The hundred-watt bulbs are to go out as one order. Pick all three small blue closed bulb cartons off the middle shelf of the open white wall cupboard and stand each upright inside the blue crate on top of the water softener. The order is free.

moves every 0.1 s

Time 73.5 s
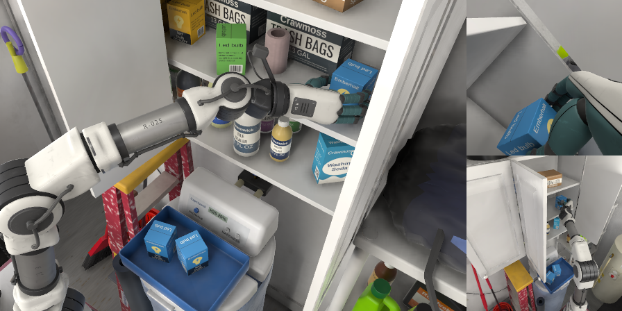C547 R553621409569522569572495431061t515508624i521585626m504585625r487585621e417633346

R478501485500492501500
R482501487500493501500
R490503491
R497506494
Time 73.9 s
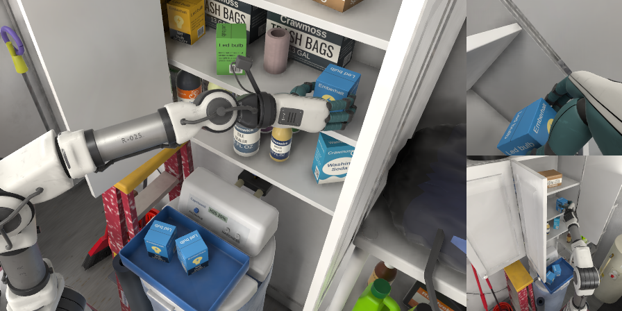C547 R546621405563522574577495436061t515508624i521585626m504585625r487585621e407632345

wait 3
Rt500506500i500497500m500498500r500499500
Rt501500500i500499500m500499500r500499500
Rt500498500i500502500m500502500r500502500
Rt500496500i500505500m500505500r500505500
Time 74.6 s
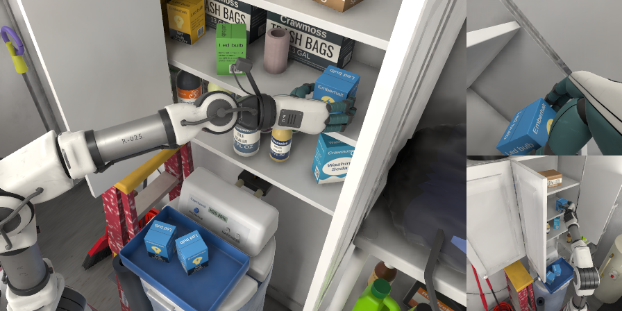C547 R547622405563522574577495436065t515506624i521586626m504586626r487586621e406632345

R500500496t500491500i500511500m500512500r500511500
Rt500489500i500511500m500511500r500511500
R500500496t500493500i500507500
hold
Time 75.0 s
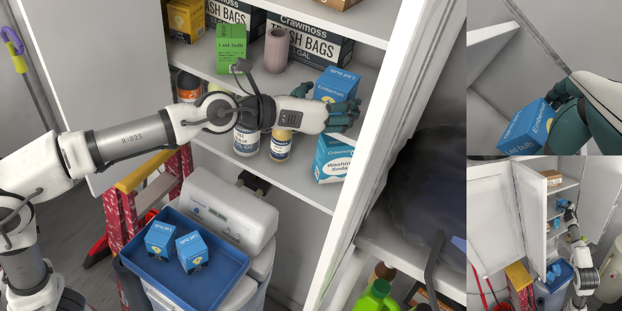C547 R547622406563522574577495436087t515496624i521598626m504597626r487598622e406632345

R501499496498499501500
R502498498496498504500
R504498499494498507500
R504498501492497508500
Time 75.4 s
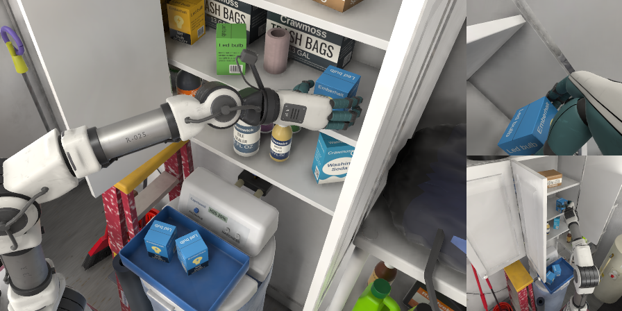C547 R547622407560531574579496438087t515496624i521598626m504598626r487598622e409632345

R505498502490496509500
R505497502489496510500
R506497502489496511500
R505498502490496510500
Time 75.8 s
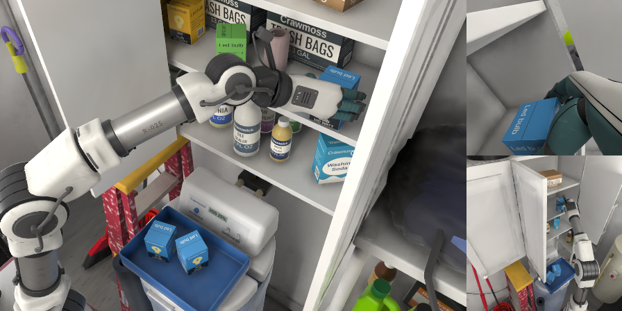C547 R549621409549551570582498443087t515496624i521598626m504598626r487598622e419633345

R504498502492496508500
R503499501493497506500
R503500500495498505500
hold
